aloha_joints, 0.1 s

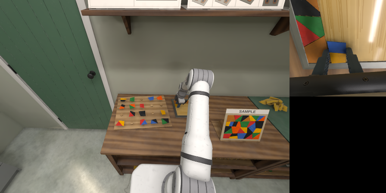R joints 12 59 80 2 36 73, 697 -131 799, 8 1 -100, -100 -5 -8, 32. Torso joints 533. Base. Camera 6 153 1568, 72 2 -70, 3 -100 0
[0.211, 1.029, 1.399, 0.041, 0.636, 1.281, 0.30, 0.533, 0.000, 0.000, 0.000]

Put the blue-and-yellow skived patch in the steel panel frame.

[0.211, 1.032, 1.397, 0.041, 0.636, 1.281, 0.43, 0.533, 0.000, 0.000, 0.000]
